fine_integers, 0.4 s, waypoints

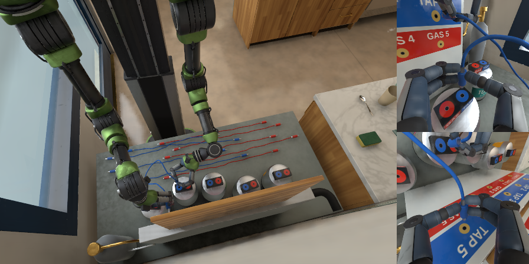R 546 34 331, 11 62 -78, -10 79 61, 6, tips 0 -11 126, 12 11 130, -12 13 130. L 458 70 258, 76 -63 -17, -65 -76 -6, 6, tips 0 11 126, 12 -11 130, -12 -13 131. Base. Camera 718 161 1250, -46 4 -89, 15 99 -3
54634,3450,33116,-881,28405,9765,610,0,-1110,12606,1152,1091,13024,-1152,1329,13036,45793,6951,25788,19822,-7883,17171,634,0,1110,12574,1151,-1142,13009,-1152,-1324,13055,0,0,0

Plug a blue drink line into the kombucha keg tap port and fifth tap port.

55145,3529,33049,-931,28377,9836,0,0,277,11719,1152,-147,12235,-1151,-76,12240,45830,6752,25282,19754,-7794,17218,0,0,-222,11725,1151,70,12334,-1152,86,12254,-13,-12,-1
